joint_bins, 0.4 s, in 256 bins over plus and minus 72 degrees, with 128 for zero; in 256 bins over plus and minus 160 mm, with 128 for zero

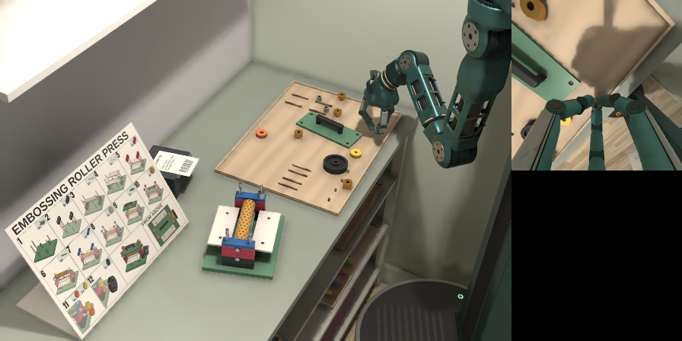R joints 65 0 120 29 -90 139, 263 -274 56, 0 0 -100, -96 29 0, 12, tips 0 -14 152, 12 7 152, -13 8 152. Torso joints 695. Base. Camera 451 1415 1303, 7 -76 -65, -99 -10 1

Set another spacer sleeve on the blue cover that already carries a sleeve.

126 133 133 128 120 132 0 128 128 128 128 128 128 128 128 128 128 128 128 128
